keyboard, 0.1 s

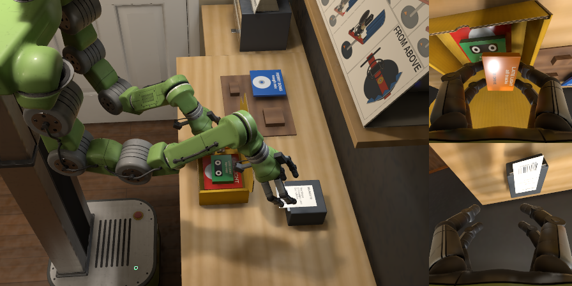R 203 1018 699, 57 82 -10, 18 0 98, 70, tips 18 -43 147, 18 42 147, -18 42 147, -18 -42 147. L 17 1135 957, 46 89 -2, 9 -3 100, 50, tips 18 33 147, 18 -33 147, -18 -32 146, -18 34 147. Base. Camera 1249, 1 77 64, 100 -1 0

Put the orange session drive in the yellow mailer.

L> d2 f3 s11 q2 x15
